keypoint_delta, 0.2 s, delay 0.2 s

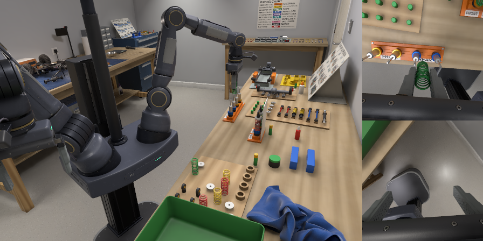R -345 335 427, 1 100 0, -92 1 -40, 110. L 244 414 1168, 0 100 0, -44 -1 -90, 24. Base. Camera 589, -3 45 89, 100 7 0

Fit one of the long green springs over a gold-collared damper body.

R500500500 L539501590504500505499499495 B500500500
